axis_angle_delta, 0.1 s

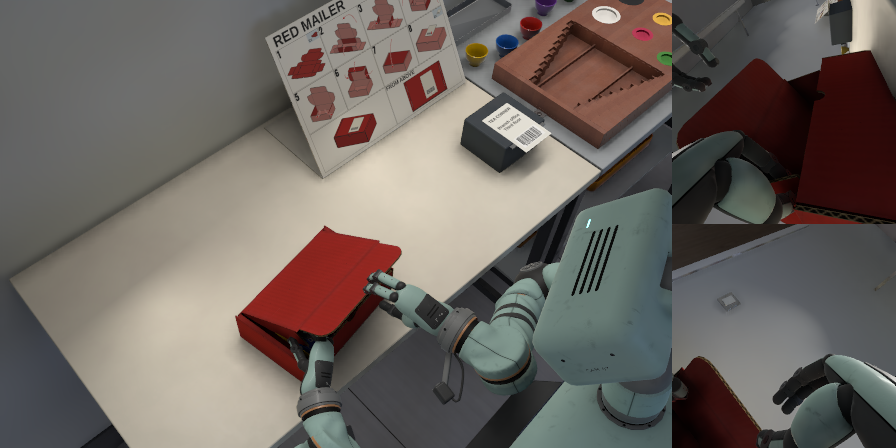R 402 8 200, 80 1 -60, 59 15 79, 26, tips 12 20 104, 18 59 105, 4 59 105. L 488 102 92, 92 -10 -39, -18 76 -62, 0, tips 12 -33 103, 17 -41 104, 1 -48 104. Base. Camera 55 438 1116, 42 -42 -80, -72 -70 -1

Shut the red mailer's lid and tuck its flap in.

right position: 0.6 0.0 -0.3; rotation: -0.05 -0.55 0.84 1.2; gripper: 2.6; thumb: -0.1 0.1 0.0; index: 0.0 0.1 0.0; middle: 0.0 0.0 0.0
left position: 0.0 0.0 0.0; rotation: -0.96 -0.25 0.13 0.2; thumb: 0.9 -2.0 -0.9; index: 0.0 1.3 -0.7; middle: 0.2 1.1 -0.6
base: 0.0 0.0 0.0
